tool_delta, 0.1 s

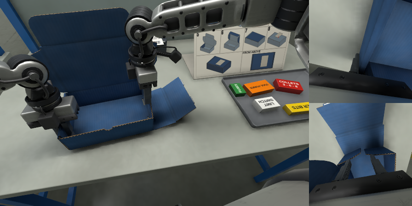R -30 351 340, 0 100 1, 26 2 -97, 57. L -254 406 214, 6 97 -22, 97 0 26, 9. Base. Head -18 50. Camera 435, 0 76 64, 100 0 0

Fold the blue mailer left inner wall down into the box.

R501501507499500500501 L499500502503490499498 B500500500
